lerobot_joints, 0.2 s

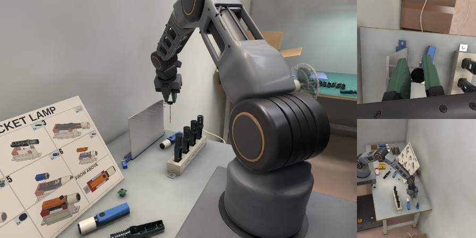R joints 41 43 83 -26 35 54, 483 -431 189, 10 -42 -90, -97 -24 0, 21. Torso joints 577. Base. Camera 47 375 490, 41 -82 -40, -90 -44 0
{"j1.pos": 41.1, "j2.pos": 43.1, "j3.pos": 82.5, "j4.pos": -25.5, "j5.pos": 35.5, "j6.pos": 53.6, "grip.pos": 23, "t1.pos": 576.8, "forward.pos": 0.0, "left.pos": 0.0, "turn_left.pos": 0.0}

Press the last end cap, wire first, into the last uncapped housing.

{"j1.pos": 41.9, "j2.pos": 41.3, "j3.pos": 85.5, "j4.pos": -25.9, "j5.pos": 34.1, "j6.pos": 53.4, "grip.pos": 17, "t1.pos": 576.8, "forward.pos": 0.0, "left.pos": 0.0, "turn_left.pos": 0.0}
